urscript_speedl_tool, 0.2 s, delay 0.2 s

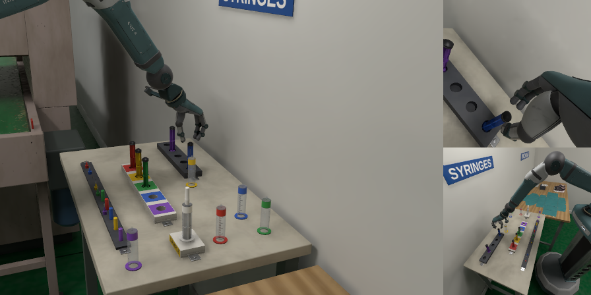R -85 468 1362, 0 100 0, 81 0 59, 35, tips 15 22 124, 24 72 125, 6 72 125. Base. Camera 597, 1 34 94, 100 -3 0

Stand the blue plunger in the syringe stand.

speedl(in_tool([-0.001, -0.003, 0.022, 0.00, 0.00, 0.00]), a=5)
rq_move(196)
set_thumb([0.001, 0.010, 0.000])
set_index([0.000, -0.020, 0.000])
set_middle([0.000, -0.016, 0.000])
set_base([0.000, 0.000, 0.00])
